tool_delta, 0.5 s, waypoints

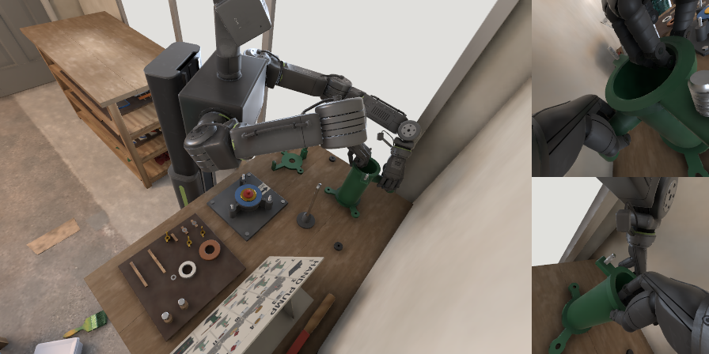R 361 642 606, -2 100 -9, 94 -1 -34, 1, tips 14 32 103, 20 45 105, 6 46 105, -8 36 47, -18 35 43. L 468 693 568, -1 100 0, 35 0 94, 2, tips 13 -31 103, 18 -47 105, 2 -43 104, -10 -55 102, -24 -57 92. Base. Camera 839, 6 77 64, 100 -7 0

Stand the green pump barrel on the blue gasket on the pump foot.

R498496471501500500499t503534480i495480489m497482489r500500500l501499501 L503499467500499500498t504468482i498522489m502507496r499504498l501504499 B500500500
